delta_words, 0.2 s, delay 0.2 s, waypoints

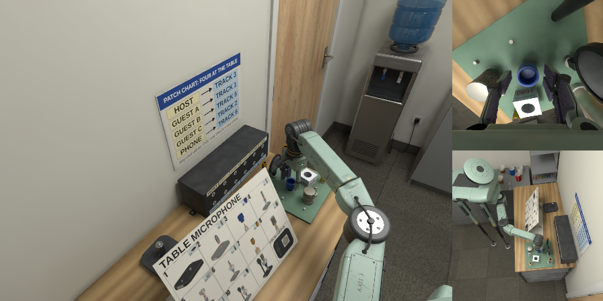R 215 769 720, 0 100 0, -42 0 91, 60. Base. Camera 828, -4 64 77, 100 6 0

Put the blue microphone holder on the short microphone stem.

R right 0 tipaway 0 close 28 B500500500
